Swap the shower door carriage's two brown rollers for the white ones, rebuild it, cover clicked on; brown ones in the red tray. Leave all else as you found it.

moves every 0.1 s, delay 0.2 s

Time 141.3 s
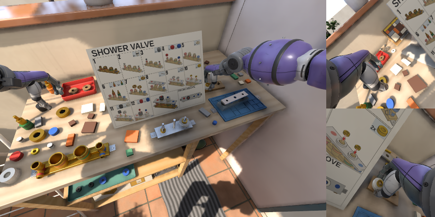C552 R555613376500600500472500596035t515520625i524571626m506571625r490540564e586534290 L404586329500600500500500400052t515487624i523420625m506420626r490460566e373532236 E500552

R501478499e506483497
R502470497r500500497
R506468487500499500500
R512469472t503519496i498490498r500501497
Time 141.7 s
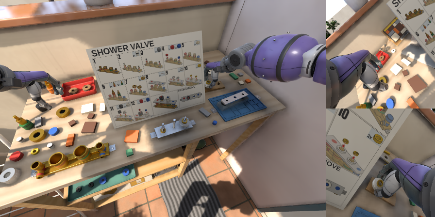C552 R555606376500600500472500596035t514521625i525570626m506571625r490540561e588528288 L404585329500600500500500400052t515487624i523420625m506420626r490460566e373532236 E500552

R516477458500498500500
R516489450499498500500e537485465
R505497449499498500500r500501498e530491468
R487500452499498500500e521496475
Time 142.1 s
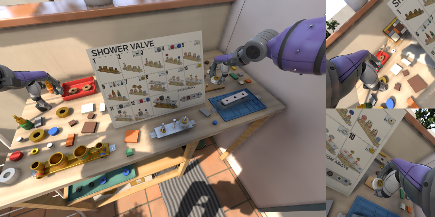C552 R560595362501600501470499595035t515521625i524570626m506570625r490541558e603520276 L404585329500600500500500400052t515487624i523420625m506420626r490460566e372532236 E500552

R470500457499498500500e510498486
R458501466499498500500
R452501471499498500500
R451501473499498500500
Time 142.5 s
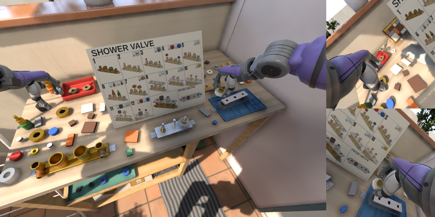C552 R553595343501600501467500594035t515521625i524570626m506570625r490542556e608519269 L404585329500600500500500400052t515487624i523420625m506420626r490460566e372532236 E500552

R451500473499497501500e484502518
R450501472499497501500e479499522
R451501474500498500500
R451501473500498500500
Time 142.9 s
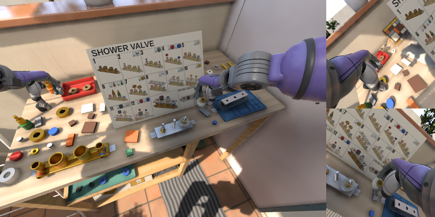C552 R531595331500600500464500593035t515521625i524570626m506570625r490542556e602520277 L404585329500600500500500400052t515487624i523420625m506420626r490460566e372532236 E500552

R452500474500498500500
R453502474500498500500e465506525
R458506477500498500500e466507522
R472511485e474509515
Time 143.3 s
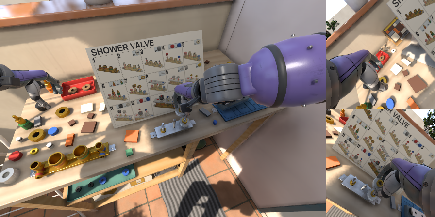C552 R510595320501600500461500592035t515521625i524570626m506570625r490542556e588521288 L404585329500600500500500400052t515487624i523420625m506420626r490460566e372531236 E500552

R485511492e484508509
R494506497500499501500
hold
hold
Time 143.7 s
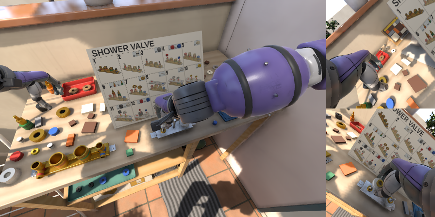C552 R499599314500600500460500592035t515521625i524570626m506570625r490542556e581525293 L404585329500600500500500400052t515487624i523420625m506420626r490460566e373532236 E500552

hold
hold
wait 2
R500507500
R499514500
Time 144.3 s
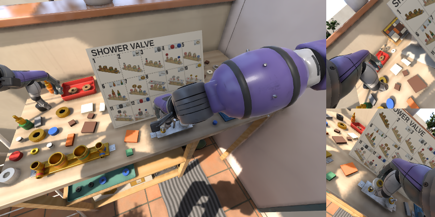C552 R499599314500600500460500591035t515521625i524570626m506570625r490542556e581525293 L404585329500600500500500400052t515487624i523420625m506420626r490460566e373532236 E500552

R499516500
R500514500
R500509500
hold
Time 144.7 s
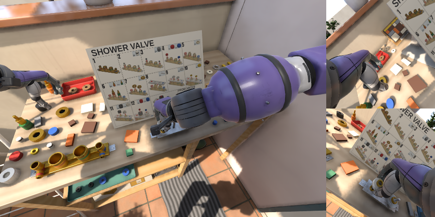C552 R499604314500600500459500591035t515521625i524570626m506570625r490542556e580529293 L404585329500600500500500400052t515487624i523420625m506420626r490460566e373532236 E500552

R500500500
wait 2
R500502500
R500504500
R500506500
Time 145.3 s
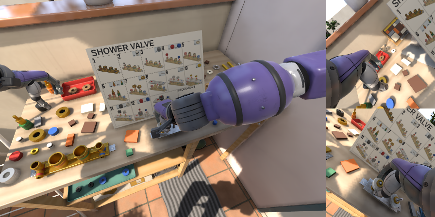C552 R499606314500600500460500591035t515521625i524570626m506570625r490542556e580530293 L404585329500600500500500400052t515487624i523420625m506420626r490460566e373532236 E500552

R500506500
R500505500
R500505500
R500505500e497500501
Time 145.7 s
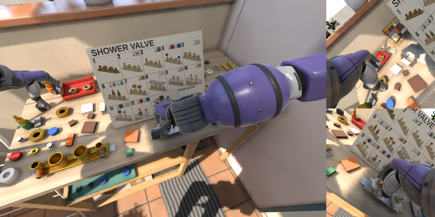C552 R499608314500600500460500591035t515521625i524570626m506570625r490542556e580532293 L404585329500600500500500400052t515487624i523420625m506420626r490460566e373532236 E500552

R500505500
R500505500
R500505500
R500503500
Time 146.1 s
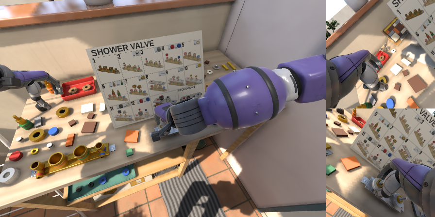C552 R499610314500600500460500591035t515521625i524570626m506570625r490542556e579533293 L404585329500600500500500400052t515487624i523420625m506420626r490460566e373532236 E500552

R500501500500500499500
hold
hold
Rt501514497i499492498m500494499r500501500
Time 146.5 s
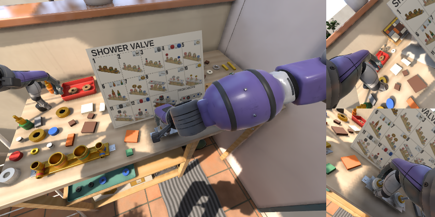C552 R499612314500600500460500591035t515521625i524570626m506570625r490542556e579533293 L404585329500600500500500400052t515487624i523420625m506420626r490460566e372532236 E500552

Rt500505499i500497499m500498499
Rt500499500i500501500m500501500r500499500
R500498500t500499500m500501500r500499500
R500489500t500498500i500502500m500502500
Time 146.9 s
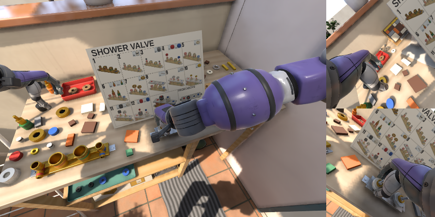C552 R499612314501600500460500591036t515520625i524570626m506571625r490543556e579533293 L404585329500600500500500400052t515487624i523420625m506420626r490460566e372532236 E500552

R500479500t500498500i500503500m500502500
R500473500t500495500i500507500m500506500r500500502
R503472501i499508500m500507500r500499505e504478498
R515477507t500497500i499505500m500505500r500498506
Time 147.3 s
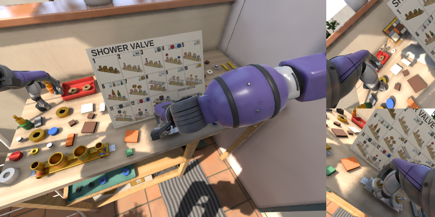C552 R499605314500600500459500591041t515517625i524573626m506573625r490542556e580529293 L404585329500600500500500400052t515487624i523420625m506420626r490460566e372532236 E500552

R528484513r500498506
R538491517r500499505
R544496520e536491475
R546499521t500501500e533491474
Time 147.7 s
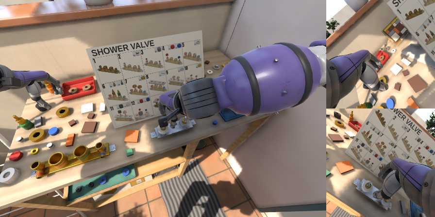C552 R507596318501600500459500591051t515514625i523580626m506579626r490540563e590522287 L404585329500600500500500400052t515487624i523420625m506420626r490460566e373532236 E500552

R546500521
R546500521r500500501
R547500522
R546500521500499500500e518494479
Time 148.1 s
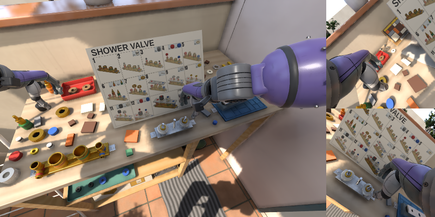C552 R527596327500600500459500591050t515514625i523580626m506579626r490540565e603519275 L404585329500600500500500400052t515487624i523420625m506420626r490460566e373532236 E500552

R546500521e516498480
R545500521e513505483
R547501521
R546500521
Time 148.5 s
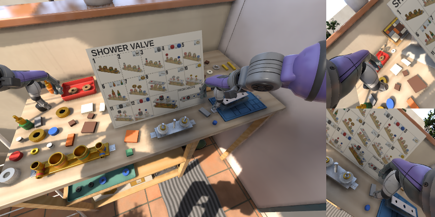C552 R548596336500600500459500591050t515514625i523580626m506579626r490540566e610520267 L404585329500600500500500400052t515487624i523420625m506420626r490460566e373532236 E500552

R547500522e506509491
R545503521500499500500e504510495
R541508518
R529512513
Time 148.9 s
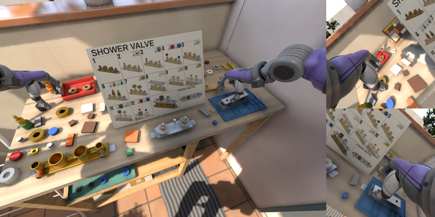C552 R568596345500600500459500591050t515514625i523580626m506579626r490540566e613523263 L404585329500600500500500400052t515487624i523420625m506420626r490460566e373532236 E500552

R515515507
R506511503
hold
hold
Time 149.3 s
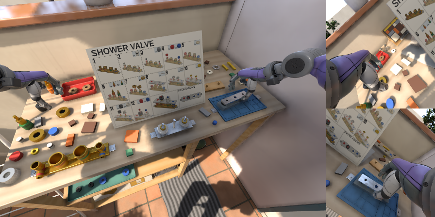C552 R579602350500600499458500591050t515514625i523580626m506579626r490540566e613526264 L404585329500600500500500400052t515487624i523420625m506420626r490460566e372532236 E500552

hold
hold
hold
hold
